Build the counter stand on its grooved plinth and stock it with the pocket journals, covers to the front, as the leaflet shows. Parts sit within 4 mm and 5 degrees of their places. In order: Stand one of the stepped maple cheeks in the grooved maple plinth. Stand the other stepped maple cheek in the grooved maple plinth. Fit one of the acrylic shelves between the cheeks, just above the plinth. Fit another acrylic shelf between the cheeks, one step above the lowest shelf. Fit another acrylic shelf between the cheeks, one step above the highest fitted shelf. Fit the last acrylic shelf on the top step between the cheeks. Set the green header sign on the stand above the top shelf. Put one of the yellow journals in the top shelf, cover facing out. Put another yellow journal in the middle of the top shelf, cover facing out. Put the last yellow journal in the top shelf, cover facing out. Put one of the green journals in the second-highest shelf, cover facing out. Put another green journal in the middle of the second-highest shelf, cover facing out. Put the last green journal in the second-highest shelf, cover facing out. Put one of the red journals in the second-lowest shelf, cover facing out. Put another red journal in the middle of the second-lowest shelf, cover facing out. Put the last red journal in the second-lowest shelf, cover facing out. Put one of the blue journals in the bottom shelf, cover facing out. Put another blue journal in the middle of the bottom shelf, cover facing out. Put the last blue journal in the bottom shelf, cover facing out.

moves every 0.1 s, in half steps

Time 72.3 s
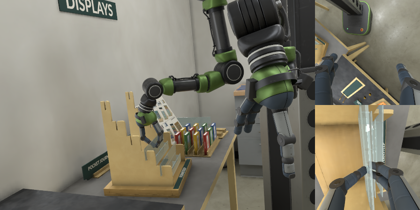C509 R484588541523597495594477475000t500492644i512507646m488507646e571523562 L540545380494597525520526406126t500575645i512426647m488426647e577525450

R502504501
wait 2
Rt500509496i500492497m500492496
Rt500499500i500499500m500499500
R502498501t500498500i500501500m500501500
R502492501t500497500i500502500m500502500
R499472502t500497500i500504500m500503500
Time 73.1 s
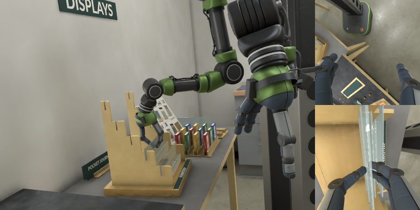C509 R484588541523597495594477475003t500489644i512510646m488509646e571523562 L540545380494597525520526406126t500575645i512426647m488426647e577525450

R497450503t500492500i500509500m500509500
R495428507503504497500t500490501i500510500m500511500
R498414512507512492500i500508500
R506400530513522483500t500495501i500505500
